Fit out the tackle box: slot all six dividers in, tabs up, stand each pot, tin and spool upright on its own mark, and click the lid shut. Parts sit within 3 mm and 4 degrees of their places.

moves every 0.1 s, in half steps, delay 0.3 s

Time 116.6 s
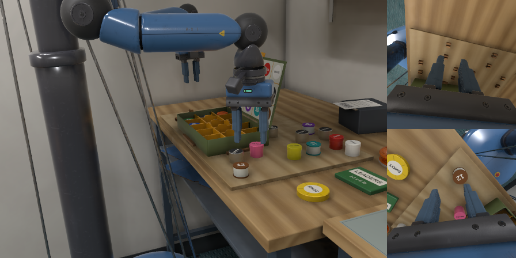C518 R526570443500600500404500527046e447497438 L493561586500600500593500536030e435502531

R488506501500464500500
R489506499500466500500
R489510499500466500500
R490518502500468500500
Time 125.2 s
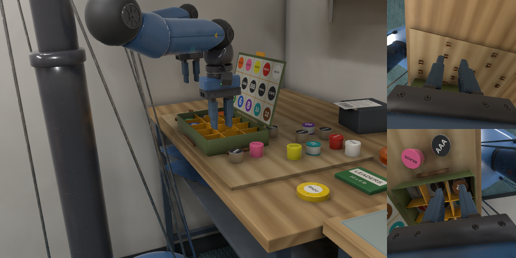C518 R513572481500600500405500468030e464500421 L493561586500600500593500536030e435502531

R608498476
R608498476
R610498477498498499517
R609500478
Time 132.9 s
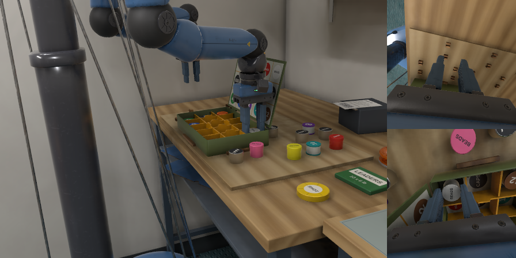C518 R535580492500600500405500468035e478503438 L493561586500600500593500536030e435502531

hold
hold
hold
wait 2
R500500500500500500491
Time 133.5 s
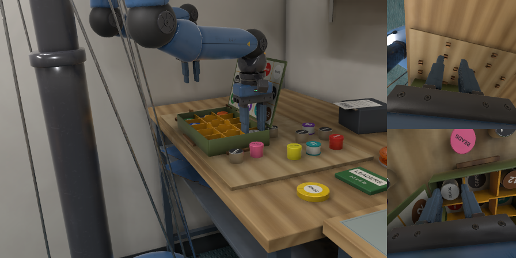C518 R535580492500600500405500468038e478503438 L493561586500600500593500536030e435502531

hold
hold
hold
R500492500
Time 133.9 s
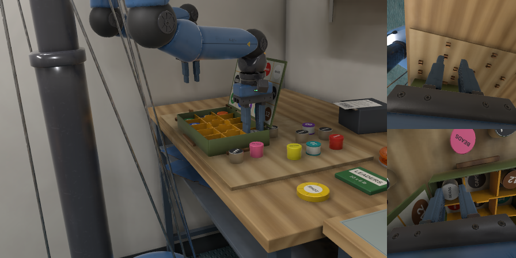C518 R535580492500600500405500468029e478503438 L493561586500600500593500536030e435502531

R501476498
R500464496
R500464491
R500472479
R498484456
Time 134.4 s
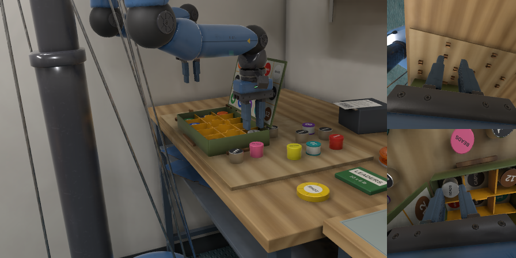C518 R535577492500600500405500468029e478503438 L493561586500600500593500536030e435502531

R498496440500500500517
R498502431
R498504436
R498510456
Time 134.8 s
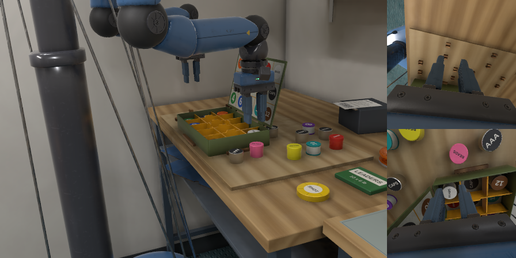C518 R535572487500600500405500468029e474503435 L493561586500600500593500536030e435502531

R500516475
R499524488
R500526496
hold
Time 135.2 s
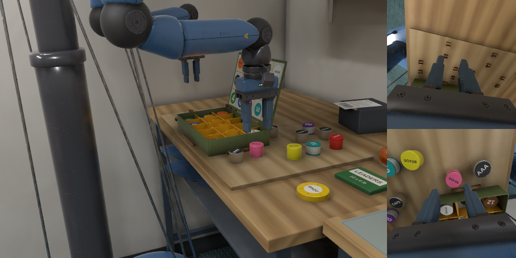C518 R535573473500600501405500468046e467502432 L493561586500600500593500536030e435502531

hold
R500500500
hold
R500504500
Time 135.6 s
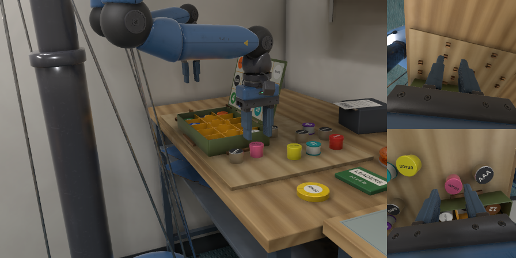C518 R535577472500600501405500468046e467502432 L493561586500600500593500536030e435502531

R496512498
R496520495
R496522495
R497518496
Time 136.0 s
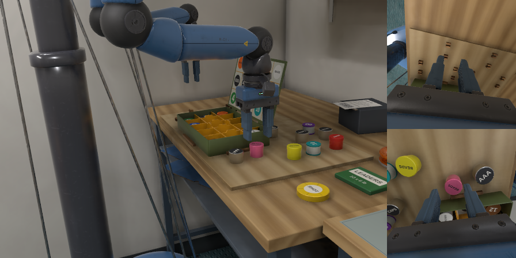C518 R535578472500600500405500468046e467502432 L493561586500600500593500536030e435502531

hold
hold
R500500500500500500460
R498500499500500500460
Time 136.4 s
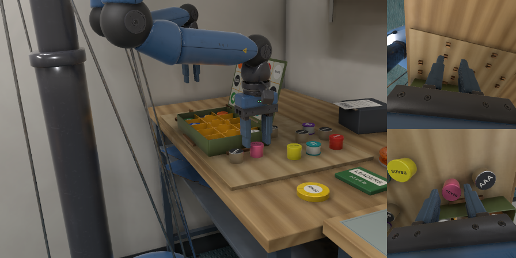C518 R534582471500600500405500468046e467502433 L493561586500600500593500536030e435502531

R498500499500500500460
hold
R500500500500500500460
hold
hold
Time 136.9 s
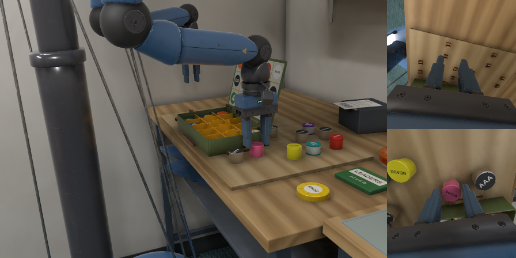C518 R534582471500600501405500468040e467502432 L493561586500600500593500536030e435502531

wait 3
R500480500
R500460504
R498448517
R494444528
R491450547
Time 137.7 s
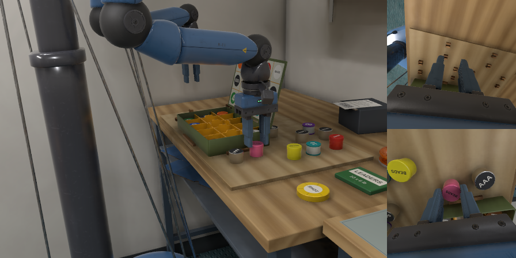C518 R534582471500600500405500468034e466502432 L493561586500600500593500536030e435502531

R488460566
R486474583
R483484595
R481492601
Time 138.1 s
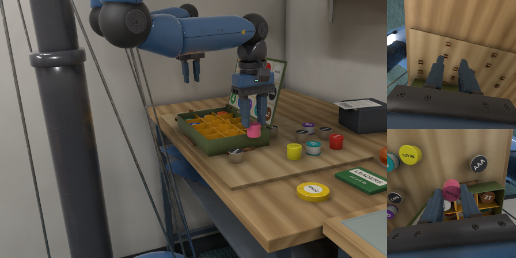C518 R532569477501600500405501468034e468502431 L493561586500600500593500536030e435502531

R480494602
R481496603
R482498602
R483498597
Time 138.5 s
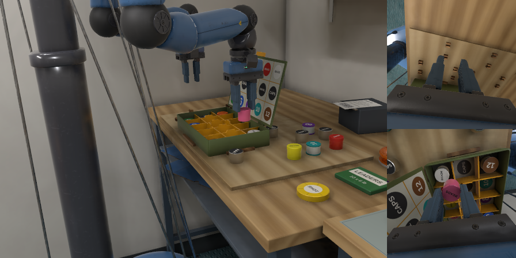C518 R529565497501600500405500468034e477503436 L493561586500600500593500536030e435502531

R482498590
R486504569
R492512550
R494526528
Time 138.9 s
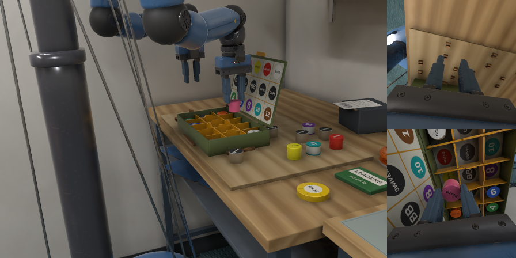C518 R524565519500600500405500468034e485502450 L493561586500600500593500536030e435502531

R498538512500500500500
R499538502
R500530500
R500516500
